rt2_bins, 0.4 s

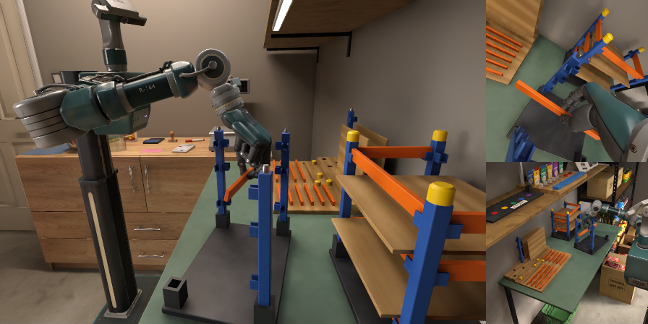R 540 -432 197, -18 4 -98, 95 -24 -18, 3, tips 15 39 124, 23 56 125, 5 56 124, -10 43 56, -22 42 51. Base. Camera 569 -986 400, -7 95 -31, 100 7 -2

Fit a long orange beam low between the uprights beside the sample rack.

0 145 80 90 128 128 136 255 128 128 128 128 128 128 128 128 128 128 128 128 128 128 128 128 128 128
